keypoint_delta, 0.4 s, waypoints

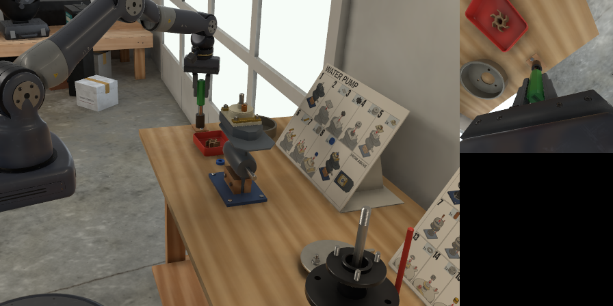R -70 571 1631, -1 100 -1, -100 -1 6, 25. Base. Camera 700, 2 43 90, 100 -4 0

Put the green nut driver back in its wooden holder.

R499500500519500499485500501 B500500500
